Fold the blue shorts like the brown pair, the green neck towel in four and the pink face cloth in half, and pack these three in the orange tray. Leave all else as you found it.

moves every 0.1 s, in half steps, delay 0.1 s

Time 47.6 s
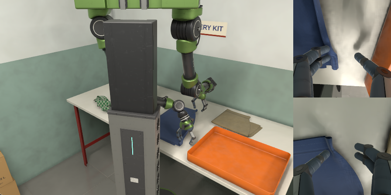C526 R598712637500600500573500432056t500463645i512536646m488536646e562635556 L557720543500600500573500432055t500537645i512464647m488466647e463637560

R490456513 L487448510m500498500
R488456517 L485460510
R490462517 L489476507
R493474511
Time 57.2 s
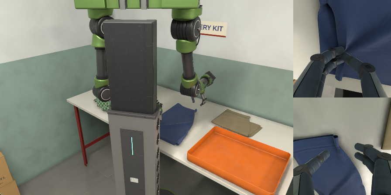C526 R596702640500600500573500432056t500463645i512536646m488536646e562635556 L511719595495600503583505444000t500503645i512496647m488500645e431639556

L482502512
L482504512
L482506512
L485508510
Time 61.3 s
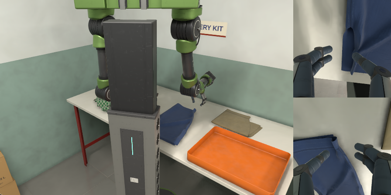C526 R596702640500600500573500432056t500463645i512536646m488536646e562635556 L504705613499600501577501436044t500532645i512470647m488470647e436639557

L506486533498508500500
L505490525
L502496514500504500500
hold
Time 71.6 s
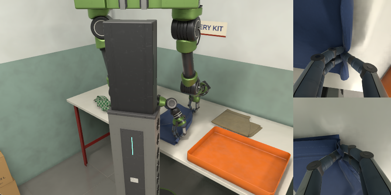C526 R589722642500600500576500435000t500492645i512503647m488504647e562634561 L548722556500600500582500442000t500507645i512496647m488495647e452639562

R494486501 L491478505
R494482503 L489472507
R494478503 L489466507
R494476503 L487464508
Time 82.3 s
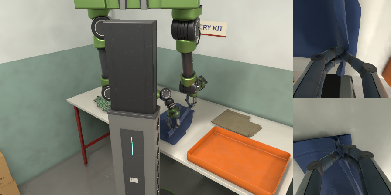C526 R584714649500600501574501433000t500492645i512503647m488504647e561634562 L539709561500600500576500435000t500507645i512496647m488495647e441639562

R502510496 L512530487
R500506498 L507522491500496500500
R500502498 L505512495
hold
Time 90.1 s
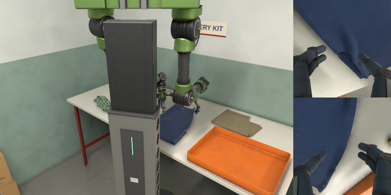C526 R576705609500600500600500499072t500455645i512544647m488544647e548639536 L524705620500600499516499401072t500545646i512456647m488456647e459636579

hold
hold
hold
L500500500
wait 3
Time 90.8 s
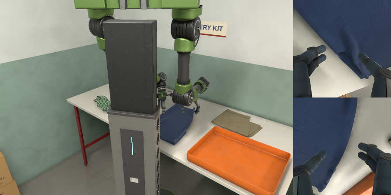C526 R575705609500600500600500499072t500455645i512544647m488544647e548639536 L525706620500600500516500401072t500545646i512456647m488456647e459636580

hold
R498498500 B500500499
R498498502 L498498500 B500501497
R495498505500498498500 L496498501500498498500 B499501495
R495498509500496498500 L494498503500496498500 B499502494
R493498511 L491500505 B498502492
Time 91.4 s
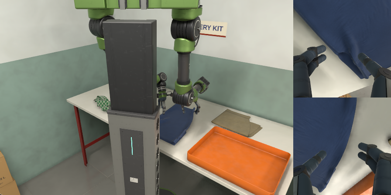C526 R576705609500600500600500498072t500455645i512544647m488544647e548639536 L525706620500600500516500401072t500545646i512456647m488456647e459636580

R492498515500496500500 L491500507502496500500 B498503490
R492500517500494500500 L489500509502494500500 B498504488
R491500521500492500500 L489498509500492500500 B498504486
R489498525500492500500 L486498512500492500500 B498504485
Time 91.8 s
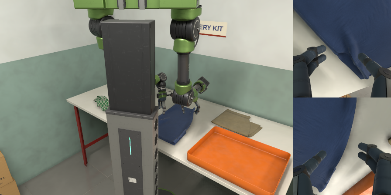C526 R576705609500600500600500498072t500455645i512544647m488544647e548639536 L525706620501600500516500401072t500545646i512456647m488456647e458636580

R489498527500492500500 L484498512500492500500 B497505483
R488498529500492500500 L484500512500492500500 B497506482
R486498530500490500500 L482500514500490500500 B496506480
R486498532500490500500 L482498516500490500500 B497506479
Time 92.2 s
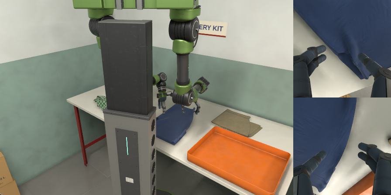C526 R576705609500600499600500498072t500455645i512544647m488544647e548639536 L525706620501600500516500401072t500545646i512456647m488456647e457636581

R486500534500490500500 L482498516500490500500 B496506478
R485498538502490500500 L482498518500490500500 B496506477
R485500538502490500500 L480500518500488500500 B496507477
R485498538502488500500 L480500518502488500500 B497507476
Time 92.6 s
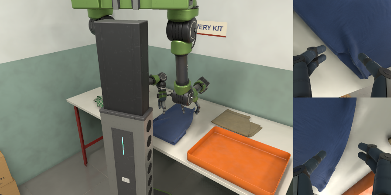C526 R576705608500600499600500498072t500455645i512544647m488544647e548638536 L525706620501600500516500401072t500545646i512456647m488456647e457636582

R483498540500488500500 L479500520500488500500 B496508475
R483498542500488500500 L479498522500488500500 B496507474
R483498542500488500500 L479498520500488500500 B496508474
R483498540500488500500 L477498519500488500500 B496507474
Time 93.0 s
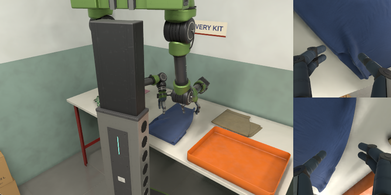C526 R576705608500600500600500498072t500455645i512544647m488544647e547637536 L525706620501600500516500401072t500545646i512456647m488456647e455637584

R485498540500488500500 L479500520500488500500 B495508474
R483498542500488500500 L477500519500488500500 B496507475
R483498540500488500500 L480498518502488500500 B496507475
R483498542500488500500 L479498520502488500500 B496507475
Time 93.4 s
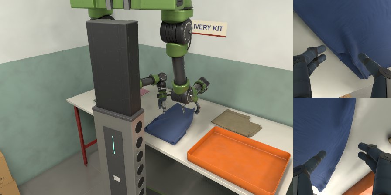C526 R576705608500600499600500497072t500455645i512544647m488544647e546636537 L525706620500600500516500401072t500545646i512456647m488456647e454637585

R485498538500488500500 L481498520500488500500 B496507476
R485498538502488500500 L480498518500488500500 B496507477
R485498536502488500500 L480500516500488500500 B496507478
R486498534502488500500 L482500516500490500500 B496507478
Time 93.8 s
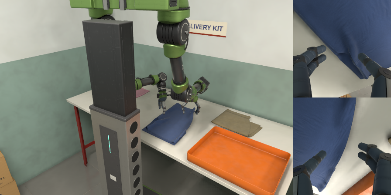C526 R576705608500600499600500498072t500455645i512544647m488544647e546634538 L525705620500600500516500401072t500545646i512456647m488456647e453637587

R486498532500490500500 L482500516500490500500 B497506479
R488498531500492500500 L484498516500490500500 B497505481
R488498531500492500500 L486498514500490500500 B497505482
R490498527500492500500 L486498512502492500500 B497505484
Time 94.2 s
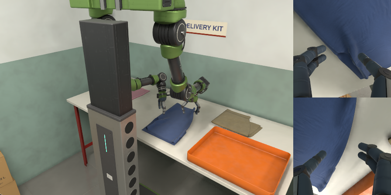C526 R576705608500600500600500498072t500455645i512544647m488544647e545632539 L525706620500600500516500401072t500545646i512456647m488456647e452638588

R489498523500492500500 L487498510502494500500 B498504485
R491498521500494500500 L487500510500494500500 B498504487
R492500517500494500500 L491500509500494500500 B498503489
R494500515 L493500507 B498503491
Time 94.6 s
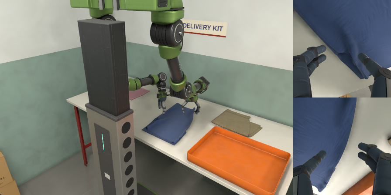C526 R576705609500600499600500498072t500455645i512544647m488544647e545630540 L525705620500600500516500401072t500545646i512456647m488456647e452638588

R495498511500496500500 L493498505500496500500 B499502492
R495498509 L494498503 B499502494
B500501496
R498498502502498500500
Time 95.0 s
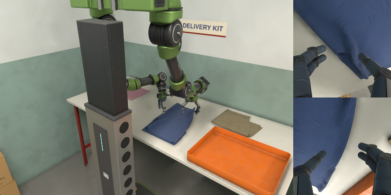C526 R576705609500600499600500498072t500455645i512544647m488544647e544629540 L525706620500600500516500401072t500545646i512456647m488456647e451638589

R498498500
hold
hold
R497498494500496500500 L498498500500504500500
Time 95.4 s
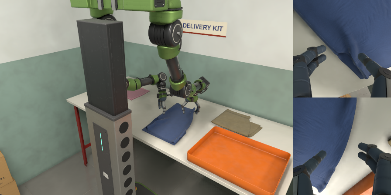C526 R576705609500600500600500499072t500455645i512544647m488544647e544629540 L525706620500600500516500401072t500545646i512456647m488456647e451638589

R493498491500490498500 L500498502502510500500
R490500485500482498500 L501500506502520498500
R486502480502474496500 L501502508504526499500
R485504476502466496500 L503504510504534499500
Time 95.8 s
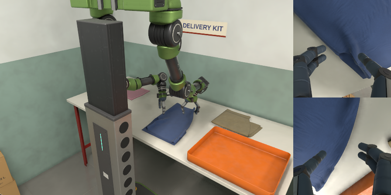C526 R575705608500600500600500505072t500455645i512544647m488544647e544629540 L525706621501600501509500400072t500545646i512456647m488456647e452638590

R483506474503462494500 L502506512506538499500
R483510474503458494500 L502510512506542499500
R481514473503458494500 L502514512506544497500
R481516475503458494500 L504516513506544497500
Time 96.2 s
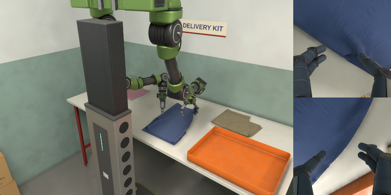C526 R572707604503600503596496527072t500455645i512544647m488544647e541631537 L526707623502600504487504401072t500545646i512456647m488456647e455637591

R481520475503458494500 L504518513506544499500
R483522478503458494500 L504520513506542499500
R485524478503456494500 L504522513506542499500
R484526480501458496500 L503524510504542499500
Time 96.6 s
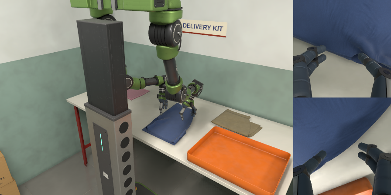C526 R570710600505600505586493550072t500455645i512544647m488544647e538633534 L527710626505600506462507408072t500545646i512456647m488456647e459636593

R484528482498460498500 L505528511502542502500
R486532486494464503500 L505532511495536505500
R489536491489470507500 L505536511493530509500
R493532493489478509500 L505532509491522509500
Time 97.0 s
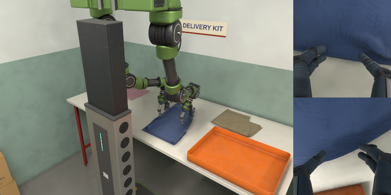C526 R567716597504600505572493569072t500455645i512544647m488544647e536633534 L528716628505600505442507419072t500545646i512456647m488456647e464635595

R495526495491484507500 L503526506493516509500
R495514495495492505500
hold
L498500498
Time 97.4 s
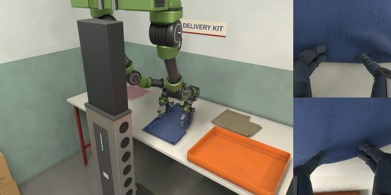C526 R566720596500600500566500575072t500455645i512544647m488544647e538631539 L528720629500600500434500424072t500545646i512456647m488456647e471631600

R498498498 L498498498500500500500
hold
hold
R500502500 L500502500
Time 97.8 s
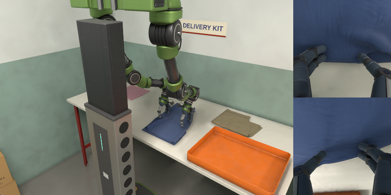C526 R566720596500600500566500575072t500455645i512544647m488544647e539630540 L528720629500600500434500425072t500545646i512456647m488456647e472631600

R500504498 L498504500
R498506498 L498506498
R498508498 L498506498
R498508498 L498508498
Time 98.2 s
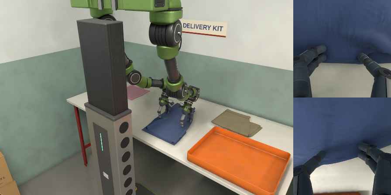C526 R566721596500600500566500575072t500455645i512544647m488544647e539630540 L528721629500600500434500424072t500545646i512456647m488456647e472631601

R498508498 L498508500
R498508498 L498508500
R498508498 L500506500
R498506500 L498508498
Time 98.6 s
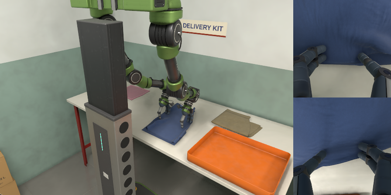C526 R566723596500600500566500575072t500455645i512544647m488544647e539630541 L528723629500600500434500425072t500545646i512456647m488456647e473630601

R498506500 L498508498
L498508498
hold
R498504498
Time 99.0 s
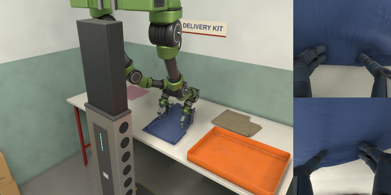C526 R566723596500600501566499575072t500455645i512544647m488544647e540629541 L528723629500600501434501424072t500545646i512456647m488456647e473630601

hold
hold
Li500499500
Lm500499500
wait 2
Rm500501500 Lt500499500
Rt500504500i500496500m500496500 Lt500496500i500504500m500504500
Rt500505500i500495500m500495500 Lt500495500i500505500m500505500
R498506498 Lt500495500
Rt500505500i500495500m500495500 Lt500495500i500505500m500505500
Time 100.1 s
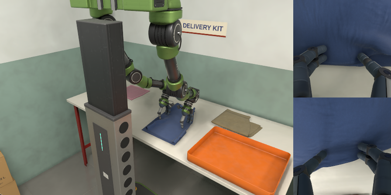C526 R566723596500600501566499575068t500457645i512542646m488542646e540629541 L529723629500600501434501425068t500544645i512458646m488458646e474630602

R498504498t500505500i500495500m500495500 Lt500495500i500505500m500505500
Rt500505500i500495500m500495500 Lt500495500i500505500m500505500
Rt500505500i500495500m500495500 Lt500495500i500505500m500505500
R498506498t500505500i500495500m500495500 Lt500495500i500505500m500505500
Rt500505500i500495500m500495500 Lt500495500
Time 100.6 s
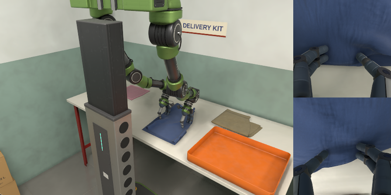C526 R566723596500600501566499575062t500460645i512539646m488538646e540629542 L529723629500600501434501425062t500540645i512461646m488461646e474630602

Rt500505500i500495500m500495500 Lt500499500i500505500m500505500
Rt500505500m500495500
R499504496t500505500i500495500m500495500 Lt500501500i500505500m500505500
Rt500505500m500495500
Rt500499500i500501500m500495500 Li500505500m500505500
Rt500499500m500495500
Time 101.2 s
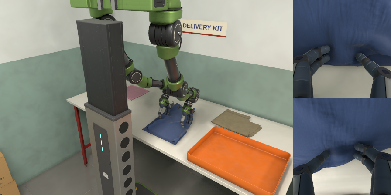C526 R567723596500600501566500575053t500464645i512535646m488533647e540629542 L529723629500600501434501425057t500540645i512466646m488466646e474630602

Rm500495500 Li500505500m500505500
R497506496m500495500
Ri500501501m500495500 Li500505500m500505500
Rm500495500
Rm500495500 Li500505500m500505500
hold
Rm500494499 Li500504500m500505500
L494508497i500504500
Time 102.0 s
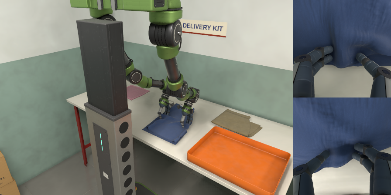C526 R567723597500600501566499575052t500463645i512535646m488529647e540629542 L529723629500600501434501425051t500540645i512473646m488472646e474630602

L494506497i500504500m500505500
Rm500495500 Li500504500
Li500504500m500504500
Rt500510498i500493499m500493498 Li500504500m500505500
Rt500521495i500484497m500485495 Li500504500
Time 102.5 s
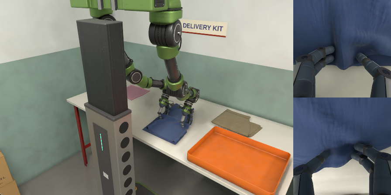C526 R567723596500600501566499575051t500463645i512534646m488527647e540629542 L529723629500600501434501425048t500540645i512475646m488475646e474630602

Rt500530491i500477495m500478493 Li500504500m500504500
R498504498t500525492i500480495m500480494 Li500504500m500505500
Rt500518494i500483496m500483496 Li500504500
Rt500512496i500488497m500486496 Li500504500m500504500
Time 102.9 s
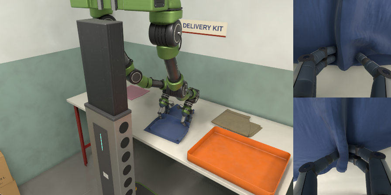C526 R566724596500600500566500575007t500489639i512514642m488511642e540629542 L529723629500600501434501425044t500540645i512479646m488478646e474630602

R498502498t500512496i500489497m500485495 Li500504500m500504500
R498504498t500513495i500489497m500484494 Lm500504500
R498506498t500514495i500489497 Li500504500m500504500
Ri500488496m500483494 Lm500504500
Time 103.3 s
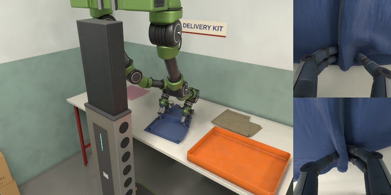C526 R566724596500600501566500575005t500489640i512512643m488510644e540629542 L529723629500600501434501424041t500540645i512483646m488481646e474630602

Rt500515494 Li500504500m500504500
Rt500516493i500487495m500482493 Lm500504500
Li500504500m500504500
L496508498m500504500
Li500504500m500504500
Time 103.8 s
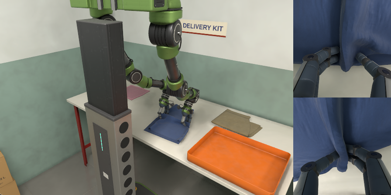C526 R567724596500600501566500575005t500488641i512511643m488509645e540629542 L529723629500600500434501424037t500540645i512487646m488485646e474630602

R498504498 L496506498i500504500m500504500
Lm500504500
R498506498 Li500504500m500504500
Rm500482492 L495506495i500504500m500504500
Lm500504500
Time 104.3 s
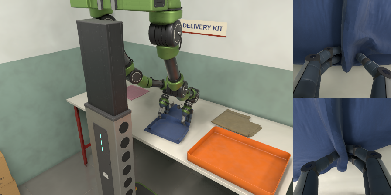C526 R567724596500600500566500575005t500488641i512511643m488509645e540629542 L529723629500600500434500424033t500540645i512490646m488489646e474629602

Li500504500m500504500
Li500504500m500504500
R499504496 Li500504500m500504500
Li500504500m500504500
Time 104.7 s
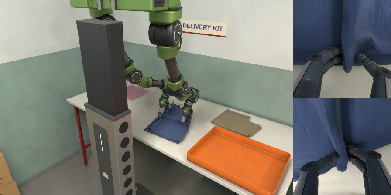C526 R567724596500600500566500575005t500488641i512511643m488509645e540629542 L529723629500600500434500425029t500540645i512494646m488493646e474630602

Li500504500m500504500
R496506498 Li500504500m500504500
Lm500504500
Lt500489499i500506497m500506497
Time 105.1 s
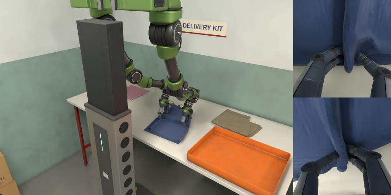C526 R567724596500600500566500575005t500488641i512511643m488509645e540629542 L529723629500600500434500425025t500540645i512498646m488497646e474630602

Lt500477496i500513493m500513493
L496506498t500469491i500519489m500518489
Lt500474492i500518491m500516492
Lt500478493m500514493
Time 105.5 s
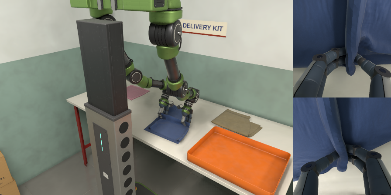C526 R566724596500600501566499575005t500488641i512511643m488509645e540629542 L528724629500600500434500425005t500527643i512504643m488505642e474630602

Li500515492
Lt500479493
hold
hold
hold
L496508498
L496506498
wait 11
R498500498500500500500 L496502499502500498500
R498496498502500498500 L496498499502500496500
R498490498505500495500 L498490500505500495500
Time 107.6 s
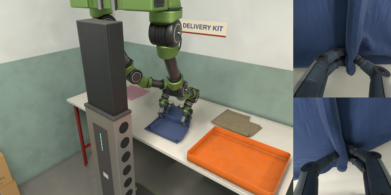C526 R567724596500600500566500575005t500488641i512511643m488509645e540629542 L529723629500600500434500424003t500526643i512505644m488506643e474630602

R498482498507500493500i500487495 L498482500507500493500m500514492
R500472500509500491500 L498474500511500491500t500479493
R500466500511500489500t500517492m500481491 L498468498513500490500
R500464500513498490500 L500464500514500488500i500515491
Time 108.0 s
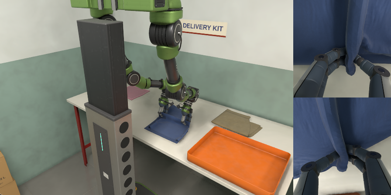C526 R567721597504600504566495575005t500488641i512511644m488509645e537632537 L529721629504600504435505424003t500525643i512505644m488506643e469632599

R500464500513498490500 L500464500514500488500t500479492
R500466500511500489500i500486494 L500466500511500489500
R500472500509500491500 L500470500509502491500
R500478500507500493500 L500476500507502493500
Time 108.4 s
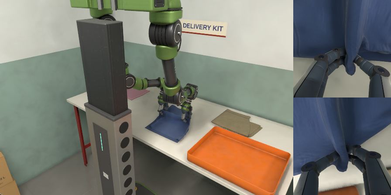C526 R567715597510599511565485575004t500489641i512511644m488510645e533635530 L529715630510599512435516425003t500525643i512505644m488506644e462635594

R500482500507500495500 L498484500507500495500
Rt500517492
L498496498502500498500
L498498498
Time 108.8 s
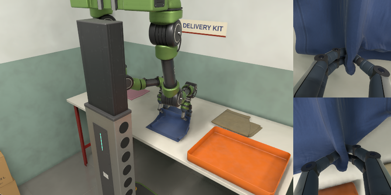C526 R567712597513598515564480574004t500489641i512511644m488510645e531636527 L529712630514598516436521426003t500525643i512505644m488506644e459636592

hold
Rm500480491
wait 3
R500500498
hold
hold
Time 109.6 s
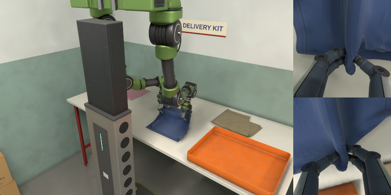C526 R567712597513598515564480574004t500489641i512511644m488509646e531636527 L529712630514598516436521426003t500525643i512505644m488506644e459636592

Rt500518492
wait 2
R500490500502500498500i500485493m500479490 L500490500502500498500
R502480502505500495500 L500480502504500497500
R503466504509500491500 L501468504509500493500
R503456504511500489500 L503458506511500489500
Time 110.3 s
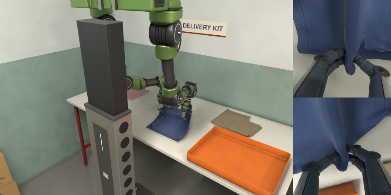C526 R568711597514598516564478574004t500489642i512511645m488510646e531636526 L530711630515597517436522427003t500525643i512505644m488506644e458636592

R507444509516500486500 L507444509516500486500
R510434513518500484500 L510436513518500484500
R512430516520500482500 L514430516520500482500
R516430518520500482500 L514432518520500482500
